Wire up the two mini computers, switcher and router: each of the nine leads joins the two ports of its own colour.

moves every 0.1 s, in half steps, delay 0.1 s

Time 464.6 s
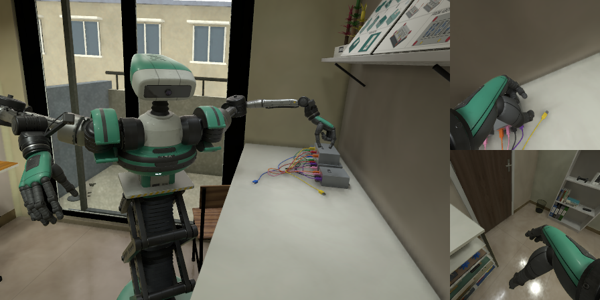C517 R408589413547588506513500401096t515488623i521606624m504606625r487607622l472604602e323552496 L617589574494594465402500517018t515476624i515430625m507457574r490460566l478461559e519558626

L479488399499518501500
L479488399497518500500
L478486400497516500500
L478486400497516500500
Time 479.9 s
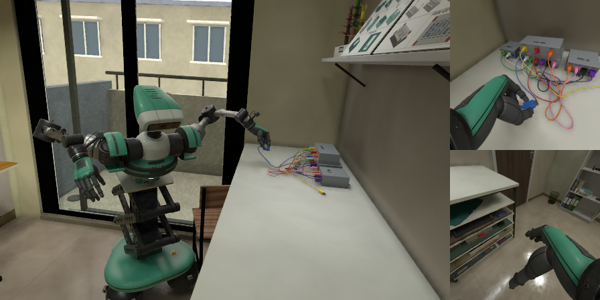C517 R387627515545588512526500403096t515488623i521606624m504606625r487607622l472604602e298593591 L565615650529587461421499438006t517470624i516440626m507457568r490459560l479459555e482587721

L557498586501472499500t500494499m500499498e497492497
L560500583501470501500t500493499i501507498l500500499
L565500580500470500500t500490498i501510497m500499498r499499499l500499499
L569502575501468499500t500491498i501509498m500500498r499499498l500499498
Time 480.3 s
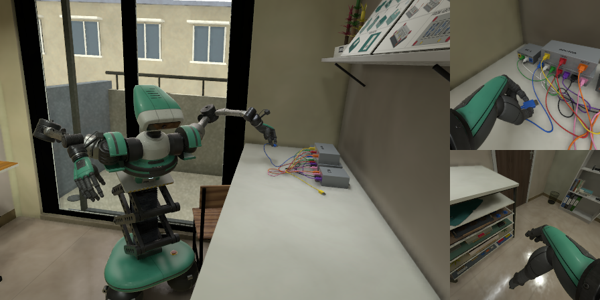C517 R387627515545588512526500403096t515488623i521606624m504606625r487607622l472604602e298593591 L578615668537588468436499423007t517469624i516440625m507456566r490459559l479459553e481586721

L573502571501468499500t500493498i501507498
L577504564500470497500t501495498i501506498
L583506558498470496500t501496499i501505498m499500501r500500501l501501501
L587508553498472496500t500497499i500503499m499500503r500501503l501501502
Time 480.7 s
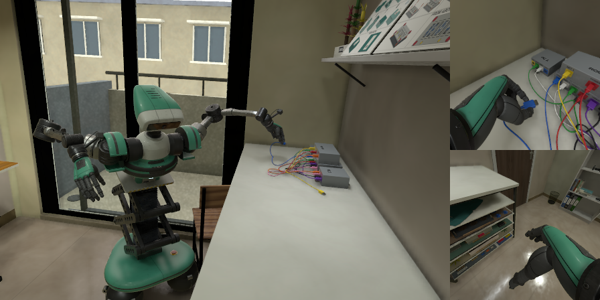C517 R387627515545588512526500403096t515488623i521606624m504606625r487607622l472604602e298593591 L594615684544587477455500411007t517470624i516440626m507456564r490458557l478458552e488584717

L590510550500472494500t500494499i501505499l501501503
L591514549498472493500t500492498i501507498r500500501l500500501
L591518543498474493500t500492498i501508498m500500499r500499499l500500499
L592524536500474492500t500494499r500499498
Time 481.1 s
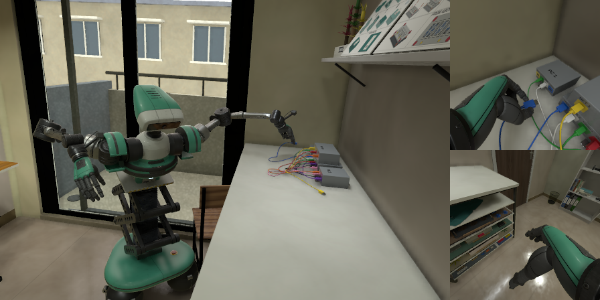C517 R387627515545588512526500403096t515488623i521606624m504606625r487607622l472604602e298593591 L614617695550585486474499403006t517469624i516440626m506456567r490459560l478459554e502588709

L579548530498478490500i501507498
L556580519498484490500t500495499i501505498
L534578507500490492500t500496499i501504499m500500501r500500501l501500501
L517554499t499497499i500503499m500500502r500501502l501500502
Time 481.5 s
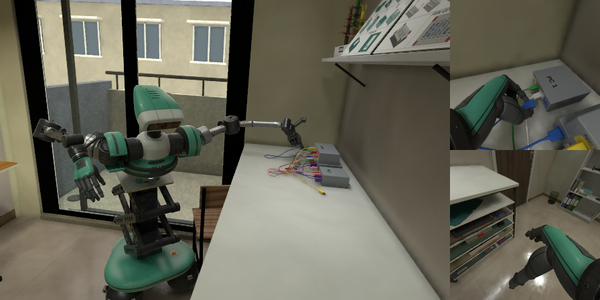C517 R387627515545588512526500403096t515488623i521606624m504606625r487607622l472604602e298593591 L629629701556582493488500401007t517470625i516440625m506456566r490458558l478460553e515597700

L506526497m500501503r500501503
L501510496i500503499l500501502
Lt500496499i500504499m500500502r500500502
L500500500t501495499i501505499r500500501
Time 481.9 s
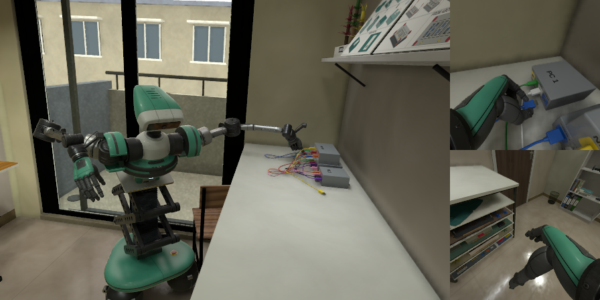C517 R387627515545588512526500403096t515488623i521606624m504606625r487607622l472604602e298593591 L630635701558581493489500401007t516470624i515440626m506457569r490459561l479460556e517601699

Lm500499500
L503498500t501493498i501507498m500500498r500500499l500499499
L507496498500500497500t501492498i501508497m500500497r500500497l501499498
L513498498500500494500m500500497l501499498
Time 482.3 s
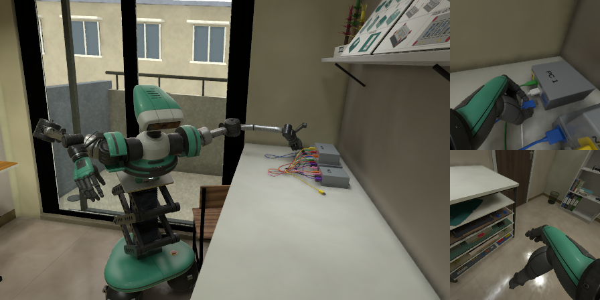C517 R387627515545588512526500403096t515488623i521606624m504606625r487607622l472604602e298593591 L631634700558581493489500401006t517469624i516440626m506456568r490459561l478460555e517601699

L513498498t500492498i501508498m500500497r500499497l500499498
L511498500500500497500l500499498
L508498500
L506500500
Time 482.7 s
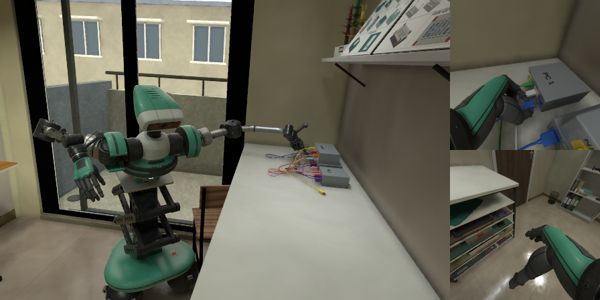C517 R387627515545588512526500403096t515488623i521606624m504606625r487607622l472604602e298593591 L633634700560580493489500401006t516469624i516440626m506456565r490458558l478459553e518603697

L503500500
Lm500499499r500499499l500500499
hold
hold
hold
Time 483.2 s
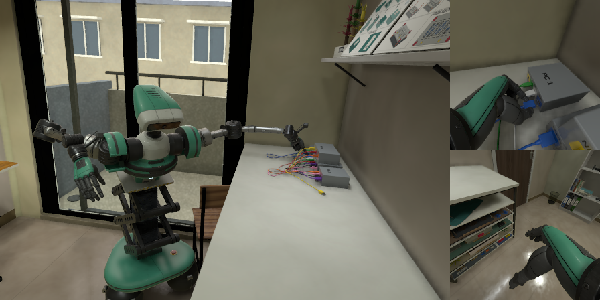C517 R387627515545588512526500403096t515488623i521606624m504606625r487607622l472604602e298593591 L634634700560580493488500401007t516469624i516441626m506455564r490457557l478459551e519604697

L503500500
L504498501500502500500
L507500501
hold
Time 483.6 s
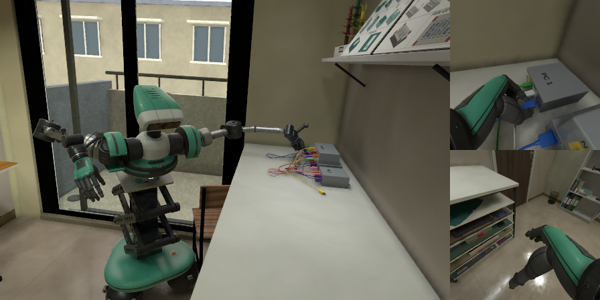C517 R387627515545588512526500403096t515488623i521606624m504606625r487607622l472604602e298593591 L635634700560580493488500401007t516470624i516441626m506455564r490457557l478459551e519604696

L504502498503502500500
L503500497507502498500t501490498i501509497
L503500497t502489497i502510496m500500499
L503498500t502487497i502512496r499500499
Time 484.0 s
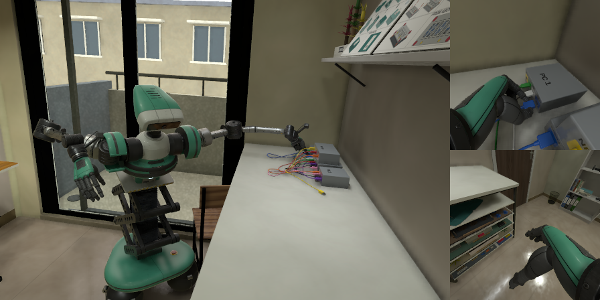C517 R387627515545588512526500403096t515488623i521606624m504606625r487607622l472604602e298593591 L635634700561579495487503401006t516469624i516441626m506455564r490457557l478459551e519604696

L503498503492500500500t502486496i502514495
L504500504486500501500t502484495i502516494
L504502504489500500500t503483494i503517493
L504506501496500502500i503517494
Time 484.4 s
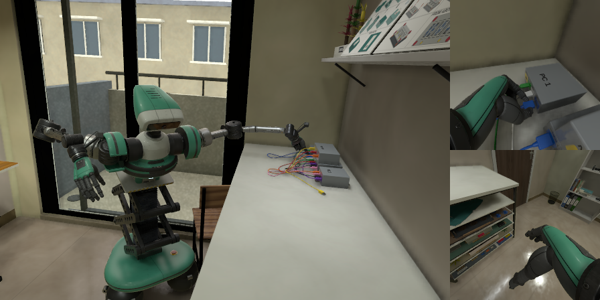C517 R387627515545588512526500403096t515488623i521606624m504606625r487607622l472604602e298593591 L636634700560579491487498401006t516469624i516441625m507455563r489457556l478459551e520604695

L503504497503500500500
L503502494507500498500t503483495i503516494m500500499
hold
L504502498
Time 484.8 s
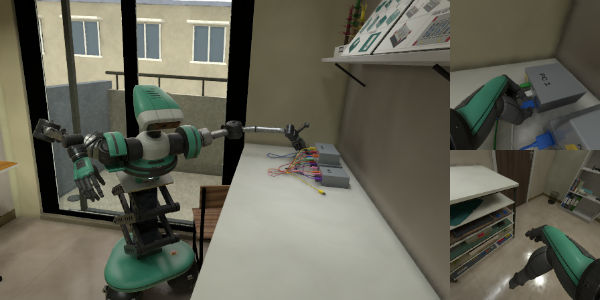C517 R387627515545588512526500403096t515488623i521606624m504606625r487607622l472604602e298593591 L636634700560579492487500401006t516469624i516441626m507455563r489457556l478459551e520604695

L506502500500500500500
hold
hold
hold
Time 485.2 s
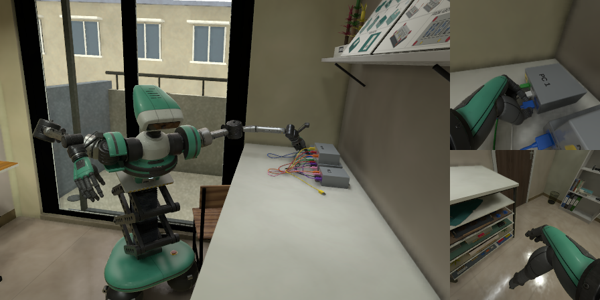C517 R387627515545588512526500403096t515488623i521606624m504606625r487607622l472604602e298593591 L636634700560579492487500401006t515469624i516441625m507455562r489457556l478459551e520603694

L504502498500500500500t505475490i504524489m500500501
L506502497500498500500t506470488i506528486
L507504495500496500500i505529486
L505506494500494500500
L507506495500492500500t506470487m500500499
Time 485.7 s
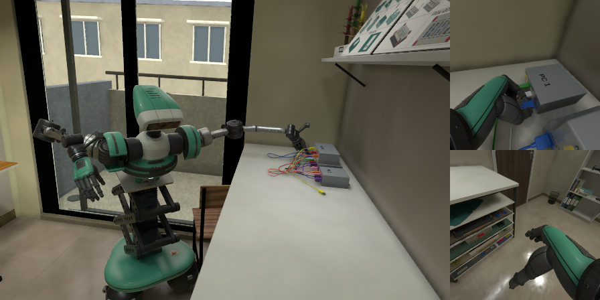C517 R387627515545588512526500403096t515488623i521606624m504606625r487607622l472604602e298593591 L636634700560580493489500401005t515468624i516441625m507455563r489457556l478459551e521602693

L510506493499492499500
L512504492499492499500
L514506491500492500500
L515508492
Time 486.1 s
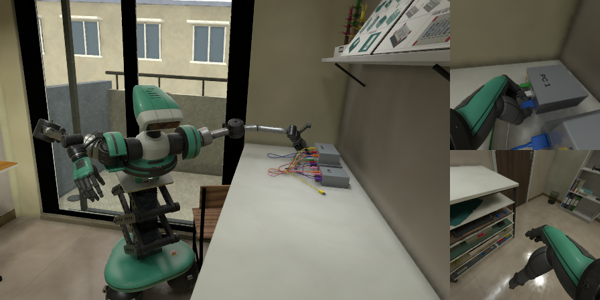C517 R387627515545588512526500403096t515488623i521606624m504606625r487607622l472604602e298593591 L637634699561579497495500400005t514467624i516441626m507455562r489457556l478459551e522600688

L514510494
L513510495
L513508498t509472489i506531485
L514508497
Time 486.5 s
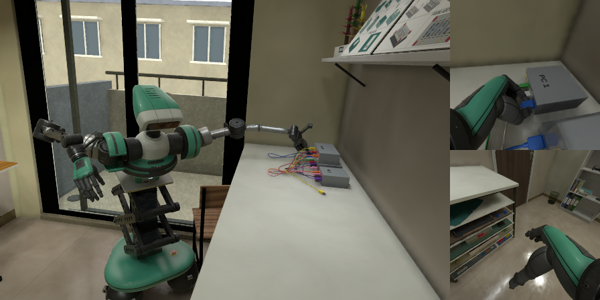C517 R386627515546588512526500403096t515488623i521606624m504606625r487607622l472604602e298593591 L638634698561579499498501400004t514466623i516440626m507455562r489457556l478459551e524600684

L513508495t505472488
L511508494499500499500
hold
hold
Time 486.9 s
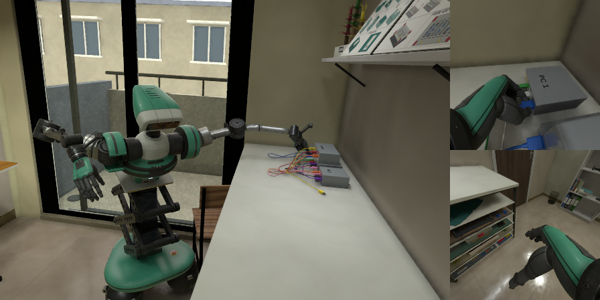C517 R386627515546588512526500403096t515488623i521606624m504606625r487607622l472604602e298593591 L638634698561579499498500400004t512466623i515440626m507455562r489457556l478459551e524600683

hold
L507506498500508500500
L504504501500514500500
L501502501500514500500
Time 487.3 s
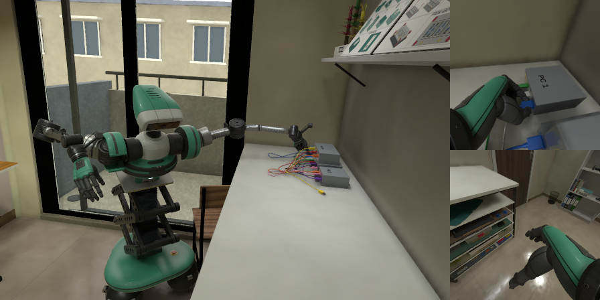C517 R387627515545588512526500403096t515488623i521606624m504606625r487607622l472604602e298593591 L638634699561579497495500400004t512466623i515440626m507455562r489457556l478459551e524600684

L500502500500514500500
L501502499499510499500
hold
L503500497500502500500
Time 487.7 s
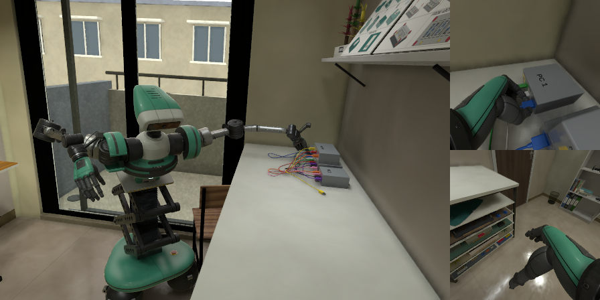C517 R387627515545588512526500403096t515488623i521606624m504606625r487607622l472604602e298593591 L638634699560579492488500401004t514467624i516440626m507455562r489457556l478459551e521602691

hold
hold
L500500500500494500500t502478492i504524490
L500500503500490500500t501492498i502508498
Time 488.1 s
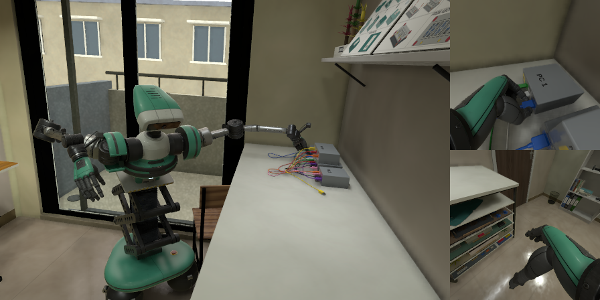C517 R387627515545588512526500403096t515488623i521606624m504606625r487607622l472604602e298593591 L638634699560579493488500401004t514467624i516440626m507455562r489457556l478459551e521602691

L500498503500496500500t499500500i499499500
L501500501500506500500t500501500i497498500e496516513
L500502500500508500500t500501499i498498499e495518517
L499500501499506499500t501501499i499497499e494510516
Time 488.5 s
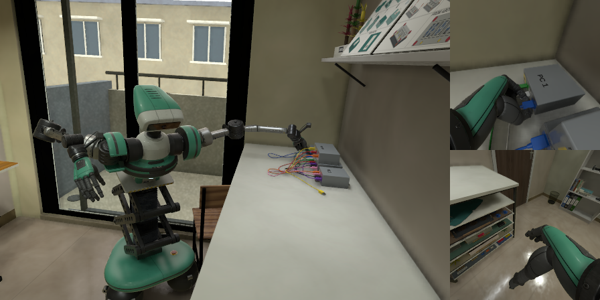C517 R387627515545588512526500403096t515488623i521606624m504606625r487607622l472604602e298593591 L638633699560580493489500401008t514470624i516439626m507455562r489457556l478459551e522602690

L496488502500504500500t501504500i499493500m500500502r500501501l500501501e493506513
L490470502500504500500r500501504l500501504e491504516
L479446502500504500500t501502501i499493501m500500505l500501503e484492523
L468430503t500499501i499499500m500501508r500501507l501501506e478476526
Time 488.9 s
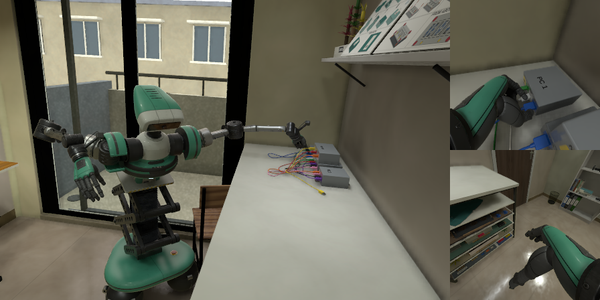C517 R387627515545588512526500403096t515488623i521606624m504606625r487607622l472604602e298593591 L636629700560579491486500401014t515473624i515433626m507455564r490458559l478460554e520603694

L460424487499502499500t500499500i500501500l501501504e474468528
L456434462498504496500t500501500m499499504r500501504l501501504
L456452435500506494500i501500500m499500502
L463470414498508493500i500499500m500500502r500500501
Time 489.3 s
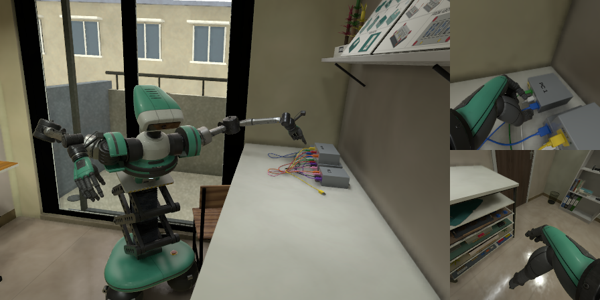C517 R387627515545588512526500403096t515488623i521606624m504606625r487607622l472604602e298593591 L627615695562578490483500401014t515473624i515433626m506456572r490460565l478461559e515598700

L471480402498510493500
L475486398497510492500m500500502
L475490398497510492500e508502491
L476490399498512493500
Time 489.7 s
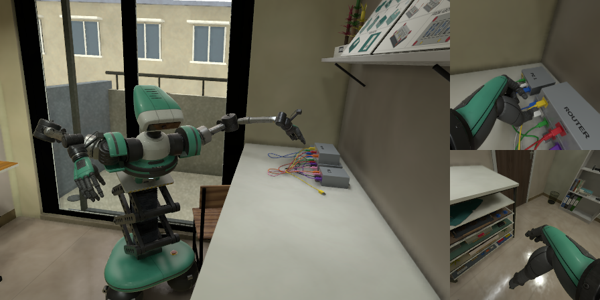C517 R387627515545588512526500403096t515488623i521606624m504606625r487607622l472604602e298593591 L621611674566574485477500403015t515474624i515432626m506456574r490459566l479461560e513594701

L479492399497512494500
L479494399497512494500
L480496397497514494500
L482496399497514494500
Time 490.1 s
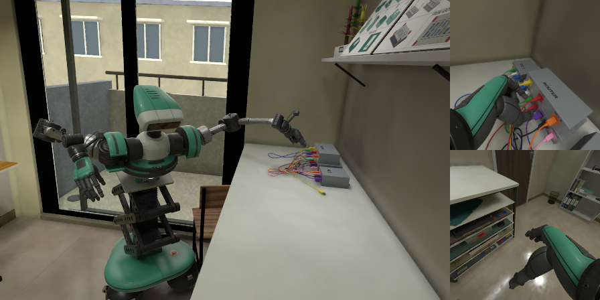C517 R387627515545588512526500403096t515488623i521606624m504606625r487607622l472604602e298593591 L616609651567571478469500405015t515474624i515431626m506456574r490459566l479461560e516593697

L483496400498516496500
L485498399499518499500
L488502399499520501500
L492510400499522501500
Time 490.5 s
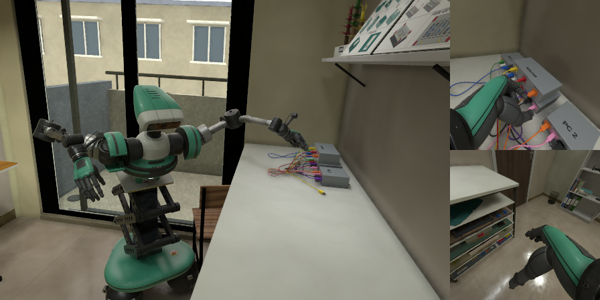C517 R387627515545588512526500403096t515488623i521606624m504606625r487607622l472604602e298593591 L613609629566569470458500409015t515474624i515431626m506456574r490459566l479461560e517586688

L496518404500526500500
L501526405501530501500
L505532406502532504500
L506538408503532506500
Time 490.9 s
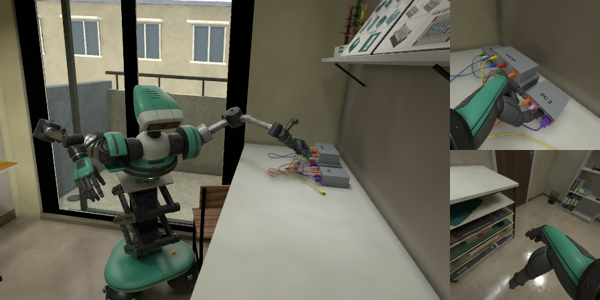C517 R387627515545588512526500403096t515488623i521606624m504606625r487607622l472604602e298593591 L611614607557570458441500419015t515474624i515431626m506456574r490459566l479461560e519581677

L509542410504532504500
L512544413504534504500e515516451
L514548415504536504500e516522450
L518550416507536504500e513524441
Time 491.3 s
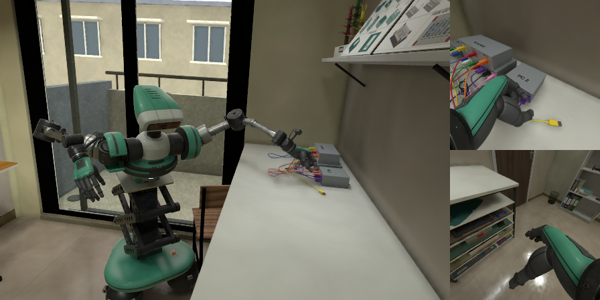C517 R387627515545588512526500403096t515488623i521606624m504606625r487607622l472604602e298593591 L613624586543574448423500436015t515474624i515431626m506456574r490459566l479461560e522583665

L515536440506526503500
L508514474501512501500
L503496497499504499500
hold
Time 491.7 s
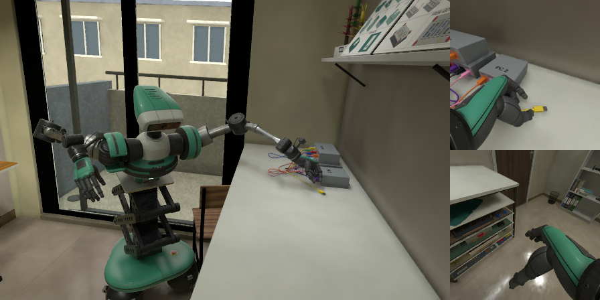C517 R387627515545588512526500403096t515488623i521606624m504606625r487607622l472604602e298593591 L614631575532577445414500449015t515474624i515431626m506456574r490459566l479461560e524586656

hold
L501500501
hold
L502498504
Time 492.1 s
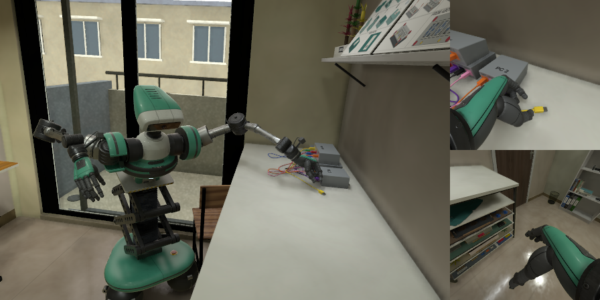C517 R387627515545588512526500403096t515488623i521606624m504606625r487607622l472604602e298593591 L614631575533577445414500449015t515474624i515431626m506456574r490459566l479461560e524586656

hold
hold
hold
L504516487
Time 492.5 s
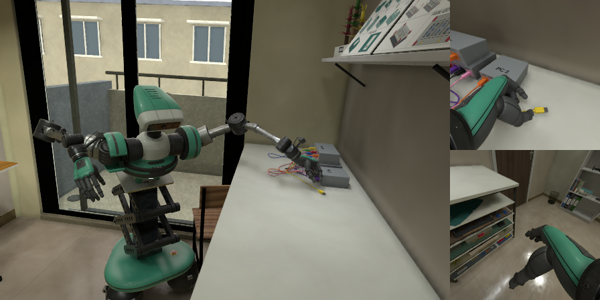C517 R387627515545588512526500403096t515488623i521606624m504606625r487607622l472604602e298593591 L614631576533576445414500449015t515474624i515431626m506456574r490459566l479461560e524586656

L508532477499502499500
L508538474
R500500500 L509530478499502499500
L508524483499502499500
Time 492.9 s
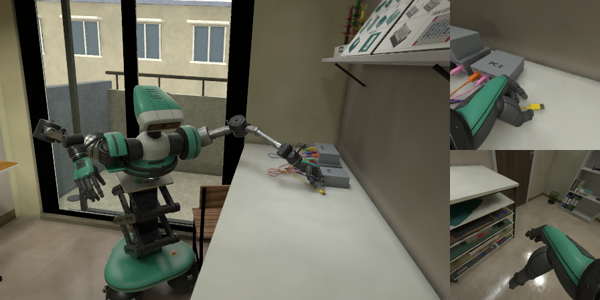C517 R387627515545588512526500403096t515488623i521606624m504606625r487607622l472604602e298593591 L616637571532576444413500450015t515474624i515431626m506456574r490459566l479461560e524589652

L507518487499502499500
L505512491500502500500
L504508493
hold
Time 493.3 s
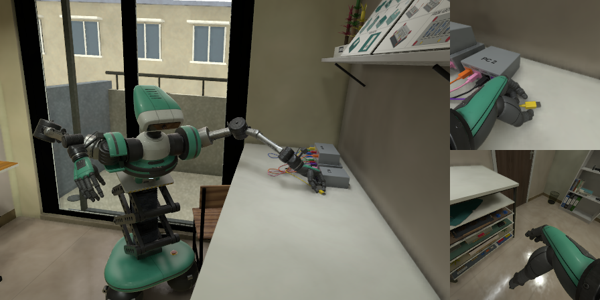C517 R387627515545588512526500403096t515488623i521606624m504606625r487607622l472604602e298593592 L617641568532576443413500451015t515474624i515431626m506456574r490459566l479461560e525591648

Li500501500
hold
hold
L500502500
L500504500i499501499
Lt499501500
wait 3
L501502501t499496500i500504500
L501500501i501509500
Lt499495500i500504500
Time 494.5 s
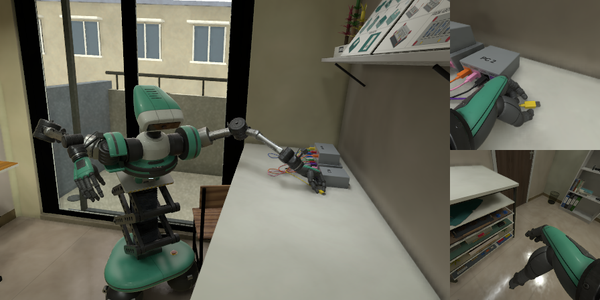C517 R387627515545588512526500403096t515488623i521606624m504606625r487607622l472604602e298593591 L617641568532575443413500452014t516474624i515433625m506456574r490459566l479461560e525591647

Lt499495500i500504500
Li500503500
L500500500t499499500i500499500
Lt500494499i501505499m500500499l500499499
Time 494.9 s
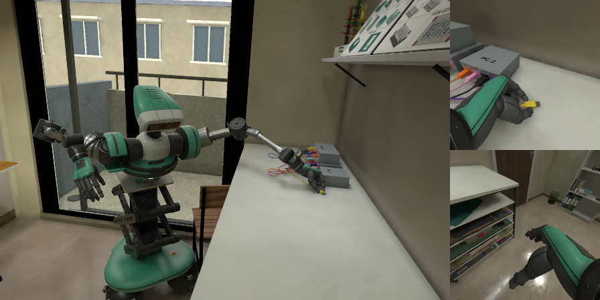C517 R387627515545588512526500403096t515488623i521606624m504606625r487607622l472604602e298593591 L617641568532576443413500451006t516469625i515439625m506456574r490459566l479461560e525591647

Lt500493498i501506498m500500497r500500497l501500498
Ll501500497
L500498500i500504499m500500497r500500497l501500497
L500492500m500500497r500500497
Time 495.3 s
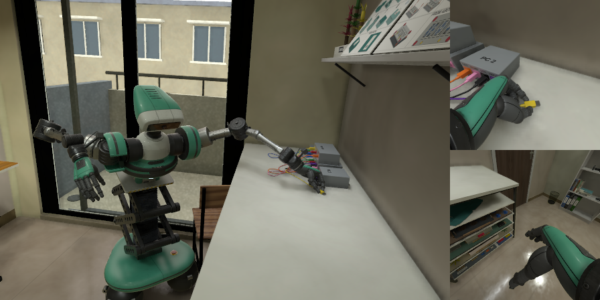C517 R387627515545588512526500403096t515488623i521606624m504606625r487607622l472604602e298593591 L617641568532576443413500451004t516467624i516441625m506456572r490460563l479461557e525591647

L499480501500498500500t499495499m500500497l500499498
L485450510499488499500i501505499m500500497r500499498
L471422520499478499500
L463412531499470499500m500500498r500499499l500499499e481456523
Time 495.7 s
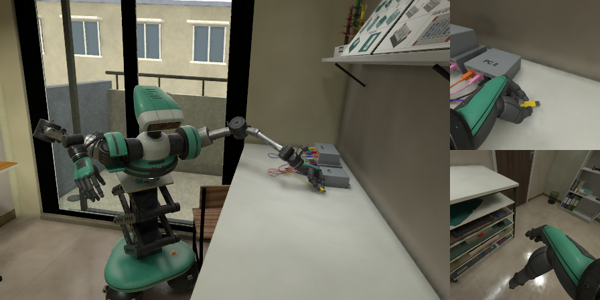C517 R387627515545588512526500403096t515488623i521606624m504606625r487607622l472604602e298593591 L616636569534575444415500448004t515467624i516441625m506456569r490459561l479460555e524589648

L459420541497468500500t501493498i501506498m500500498r500499499
L457436553496466499500i501507498m500500498r500499498l500499499
L453450563496464496500t501491498i501508498m500500498r500499498l500500498
L450458571495464493500t501490497i501509497m500500498r500499498l500500498
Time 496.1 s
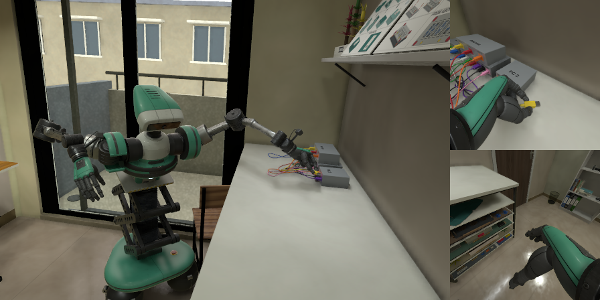C517 R387627515545588512526500403096t515488623i521606624m504606625r487607622l472604602e298593591 L609619578547573451429500430003t515467624i516441625m506455566r490458559l478459554e520579655

L452462578494466492500i501510497m500500498r500499498l500499498
L456468582494468492500t501491497i501508497
L461476586495468493500t501492498e488494557
L471482590497468494500t501493498i501507498
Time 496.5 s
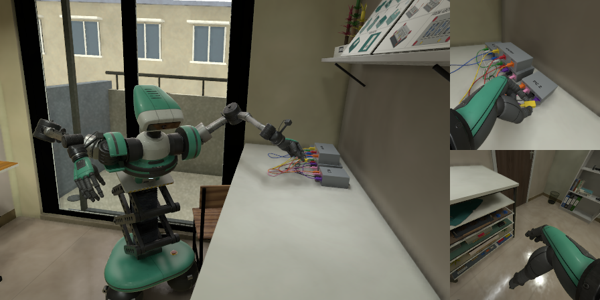C517 R387627515545588512526500403096t515488623i521606624m504606625r487607622l472604602e298593591 L599610595563568462448500414003t516466624i516441625m506455564r490457557l478458551e516574666

L484488594497468494500t501491498i501508498
L498494596500470497500t501490497i502509497
L509498596500470500500t501491497
L518502596501472501500t501492498i501508498
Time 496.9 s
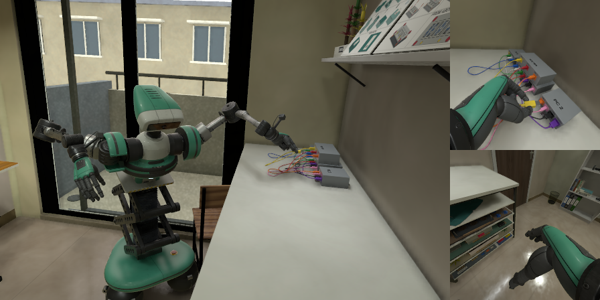C517 R387627515545588512526500403096t515488623i521606624m504606625r487607622l472604602e298593591 L596607615573564476469500405003t516466624i516441625m506455564r490457557l478458551e514575678

L521502595501472501500t500493498i500507498
L522502594500474500500t501491497i501509497
L523500595500474500500t500492498i501508497
L525500594500476500500t500493498i501507498e500522530
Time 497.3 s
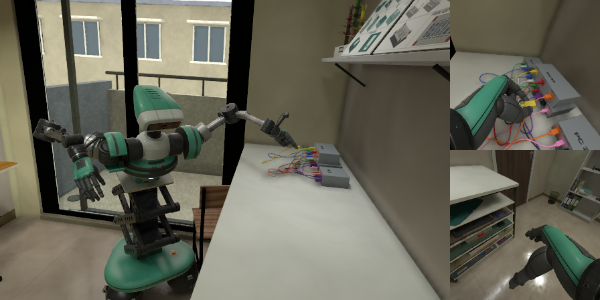C517 R387627515545588512526500403096t515488623i521606624m504606625r487607622l472604602e298593591 L600607637576564491488500401003t516466624i516441625m506456564r490457557l478458551e513578685

L526500592500480500500l501501501
L526502592501482501500t501491498i501508498
L526500595501484499500t501492498
L528500594501486499500i501507497
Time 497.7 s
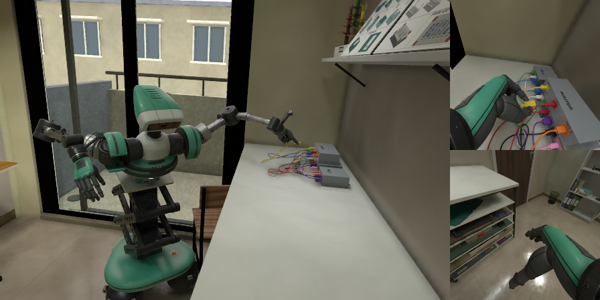C517 R387627515545588512526500403096t515488623i521606624m504606625r487607622l472604602e298593591 L606607657576565502504499400003t516466624i516441626m506456564r490457557l478459552e513582692

L528500594500490500500t500494498i501506498m500500501r500501500
L528500594t500495499i501505499m500500502r500501501l500500501
L526502595501500501500t500494498i501506498r500501502
L526504595502504504500t500493498i501508497r500500501
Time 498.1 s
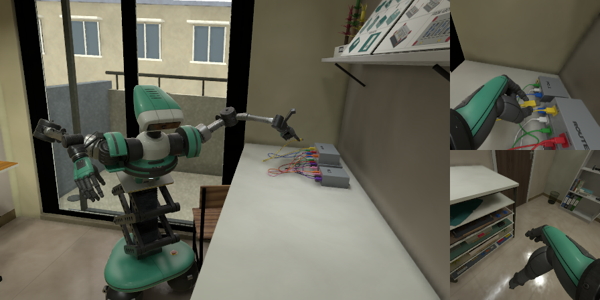C517 R387627515545588512526500403096t515488623i521606624m504606625r487607622l472604602e298593591 L612608678576565508510499401003t516466624i516441626m506456565r490458557l478459552e510585698

L528508597499508507500t500494498i501507498
L528512597499512510500t500492498i501507498
L529516595500514511500t501490497i502509497m500500499r500500499l500500499
L530522591500514511500m500500498r500499498
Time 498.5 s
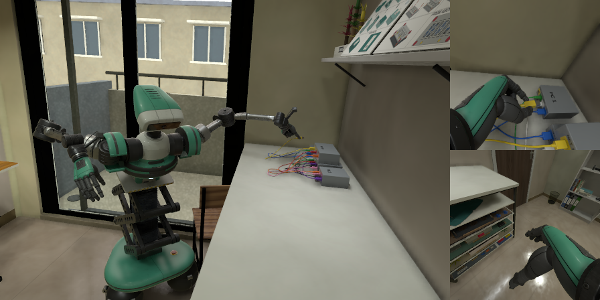C517 R387627515545588512526500403096t515488623i521606624m504606625r487607622l472604602e298593591 L618610699573569503505499400003t516467624i516441625m506456565r490458558l478459553e507587704

L533530588500514511500i501509497l500499499
L538544576502512510500i501509497
L541558562502508504500e531546493
L540576537500498500500
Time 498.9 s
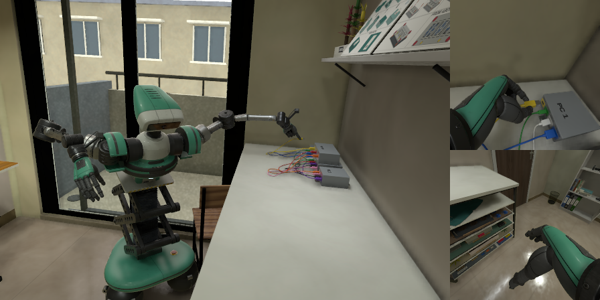C517 R387627515545588512526500403096t515488623i521606624m504606625r487607622l472604602e298593591 L625617718567575496495500400003t516466624i516441625m507456564r490457556l478458551e508592705

L536584514500490497500
L524566503501492496500
L511538500500496497500
L503514500m500499499l501500499
